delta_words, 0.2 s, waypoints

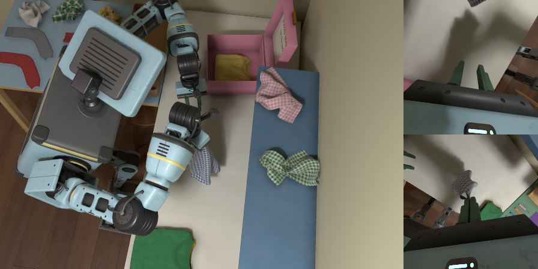R -21 1255 574, 17 99 1, 68 -11 -72, 2. L -40 1437 817, 10 93 -35, -99 6 -11, 31. Base. Camera 2399, -1 90 44, 100 1 0

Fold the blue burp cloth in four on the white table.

R right 1 away 1 tipaway 1 cw 9 tipleft 1 close 1 L left 4 up 4 near 10 tipnear 4 ccw 1 B500500500
